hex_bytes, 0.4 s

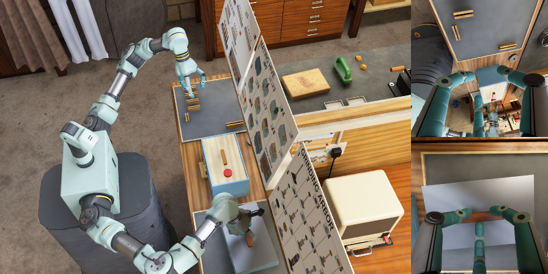R 61 1447 639, 32 95 5, -33 17 -93, 32, tips 0 -24 143, 26 15 147, -15 9 143. L -138 1298 1227, 19 93 -31, 85 0 52, 57, tips 0 45 146, 17 -9 146, -39 -25 145. Base. Camera 1527, -5 80 60, 100 7 0

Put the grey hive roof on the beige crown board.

800800800800800800AB28008008008008008007EE8137FE800800800800800800984800800800800800800800800800800800800
